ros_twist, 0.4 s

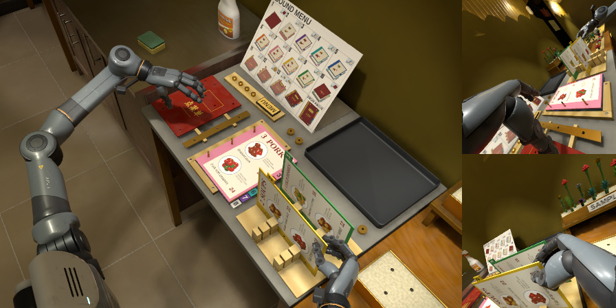R 597 -80 182, 10 93 -34, 99 -9 5, 8, tips 17 35 123, 25 60 124, 6 59 125, -14 60 121. L 535 530 145, 37 -32 -87, -65 58 -49, 96, tips 17 13 122, 29 -106 123, 6 -107 125, -18 -107 121. Base. Camera 222 -327 1042, 30 53 -79, 87 -49 -1

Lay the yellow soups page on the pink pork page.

right_twist: {linear: {x: 0.000, y: 0.001, z: -0.001}, angular: {x: 0.00, y: 0.01, z: 0.00}}
right_gripper: {position: 0.003}
right_thumb: {thumb_x: 0.000, thumb_y: 0.006, thumb_z: 0.000}
right_index: {index_x: 0.000, index_y: -0.006, index_z: 0.000}
right_middle: {middle_x: 0.000, middle_y: -0.010, middle_z: 0.000}
right_ring: {ring_x: -0.001, ring_y: -0.008, ring_z: 0.000}
left_twist: {linear: {x: 0.000, y: 0.000, z: 0.000}, angular: {x: 0.00, y: 0.00, z: 0.00}}
left_gripper: {position: 0.096}
left_thumb: {thumb_x: 0.000, thumb_y: 0.000, thumb_z: 0.000}
left_index: {index_x: 0.000, index_y: 0.000, index_z: 0.000}
left_middle: {middle_x: 0.000, middle_y: 0.000, middle_z: 0.000}
left_ring: {ring_x: 0.000, ring_y: 0.000, ring_z: 0.000}
cmd_vel: {linear: {x: 0.000, y: 0.000}, angular: {z: 0.000}}
